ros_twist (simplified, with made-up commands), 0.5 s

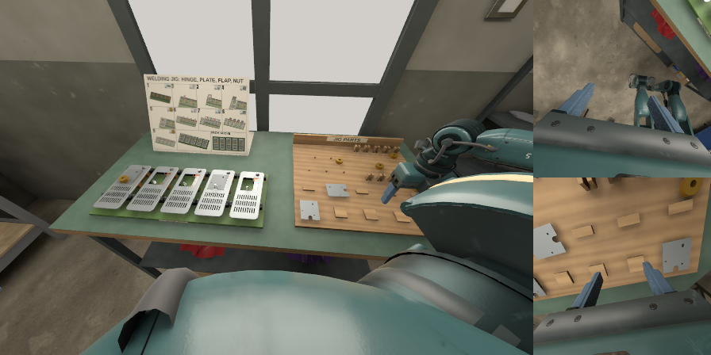R 218 -508 76, 1 0 -100, -50 -87 -1, 71. L 309 331 208, 0 0 -100, -5 -100 0, 94. Base. Head -25 46. Camera 102 -34 482, 63 -30 -72, -43 -90 0

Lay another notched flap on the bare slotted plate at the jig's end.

right_twist: {linear: {x: -0.121, y: -0.163, z: -0.019}, angular: {x: 0.00, y: 0.00, z: 0.00}}
right_gripper: {position: 0.071}
left_twist: {linear: {x: 0.000, y: 0.000, z: 0.001}, angular: {x: 0.00, y: 0.00, z: 0.00}}
left_gripper: {position: 0.094}
cmd_vel: {linear: {x: 0.000, y: 0.000}, angular: {z: 0.000}}
head: {pan: 0.00, tilt: 0.00}
